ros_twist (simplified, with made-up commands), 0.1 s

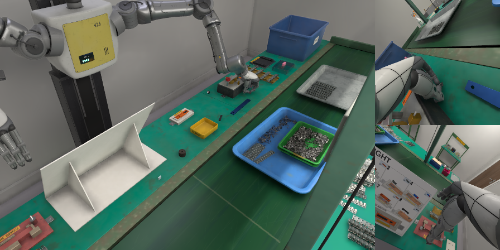R 493 -500 1050, 0 0 -100, 100 0 0, 104, tips 9 -10 133, 25 112 135, 7 113 135, -11 113 131. L 618 616 766, -10 10 -99, -49 -87 -4, 0, tips 18 -41 122, 19 -61 124, 7 -47 75, -11 -44 66. Base. Camera 1193 -588 1552, -51 59 -62, 76 65 0

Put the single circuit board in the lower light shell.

right_twist: {linear: {x: 0.000, y: 0.000, z: 0.000}, angular: {x: 0.00, y: 0.00, z: 0.00}}
right_gripper: {position: 0.104}
right_thumb: {thumb_x: 0.000, thumb_y: 0.000, thumb_z: 0.000}
right_index: {index_x: 0.000, index_y: 0.000, index_z: 0.000}
right_middle: {middle_x: 0.000, middle_y: 0.000, middle_z: 0.000}
right_ring: {ring_x: 0.000, ring_y: 0.000, ring_z: 0.000}
left_twist: {linear: {x: 0.001, y: -0.002, z: 0.025}, angular: {x: 0.00, y: 0.00, z: 0.00}}
left_gripper: {position: 0.000}
left_thumb: {thumb_x: 0.000, thumb_y: 0.000, thumb_z: 0.000}
left_index: {index_x: 0.000, index_y: 0.000, index_z: 0.000}
left_middle: {middle_x: 0.000, middle_y: 0.000, middle_z: 0.000}
left_ring: {ring_x: 0.000, ring_y: 0.000, ring_z: 0.000}
cmd_vel: {linear: {x: 0.000, y: 0.000}, angular: {z: 0.00}}
